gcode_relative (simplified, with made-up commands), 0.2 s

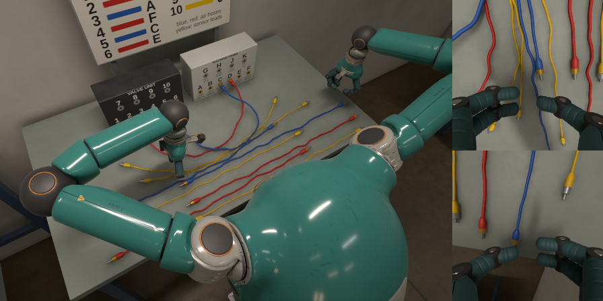R 379 -493 81, 3 -8 -100, 97 25 1, 21, tips 0 -20 130, 12 18 131, -12 19 131. L 390 175 85, 4 7 -100, -96 27 -2, 21, tips 0 20 129, 12 -18 131, -12 -18 131. Base. Camera -64 307 850, 46 -31 -83, -53 -85 3

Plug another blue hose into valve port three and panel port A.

T1 G91 G1 X-12.7 Y-22.2 Z-5.7 A0.1 B0.0 C-8.0 S20.9
T2 G91 G1 X-18.7 Y-5.4 Z-7.8 A0.2 B0.1 C7.7 S21.4
